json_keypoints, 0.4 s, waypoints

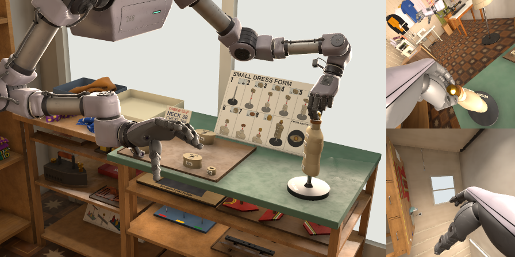R 381 -298 401, 80 -52 -32, 58 49 65, 96, tips 15 -12 123, 26 105 124, 5 106 125, -16 106 122, -40 102 103. L 461 450 289, 1 -1 -100, 11 99 0, 23, tips 14 -27 124, 22 -66 125, 5 -63 125, -12 -43 56, -28 -40 51. Base. Camera 937 -1163 896, -47 80 -38, 86 52 2
{"right": {"points": [285.6, -235.8, 439.3, 347.5, -326.1, 363.3, 414.6, -269.2, 439.0], "thumb": [15.0, -12.1, 123.1], "index": [25.9, 105.4, 124.4], "middle": [5.0, 106.4, 125.3], "ring": [-16.1, 106.2, 121.7], "little": [-39.7, 102.0, 103.2]}, "left": {"points": [459.8, 450.5, 409.5, 463.0, 471.2, 289.4, 458.5, 428.5, 289.6], "thumb": [13.9, -26.8, 124.3], "index": [22.2, -65.9, 125.0], "middle": [5.0, -63.5, 124.8], "ring": [-11.8, -43.0, 55.9], "little": [-27.8, -40.5, 50.7]}, "base": [0.0, 0.0, 0.000]}

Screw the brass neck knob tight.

{"right": {"points": [285.5, -235.8, 439.5, 347.2, -326.1, 363.3, 414.5, -269.3, 438.8], "thumb": [15.0, -12.0, 123.1], "ring": [-16.1, 106.2, 121.8]}, "left": {"points": [459.5, 450.2, 409.1, 462.5, 474.5, 289.0, 457.3, 424.9, 289.2], "thumb": [14.2, -23.1, 124.4], "index": [22.2, -69.4, 124.9], "middle": [5.0, -68.1, 124.8], "ring": [-11.7, -43.1, 55.9], "little": [-27.4, -39.7, 51.4]}, "base": [0.2, 0.1, 0.000]}
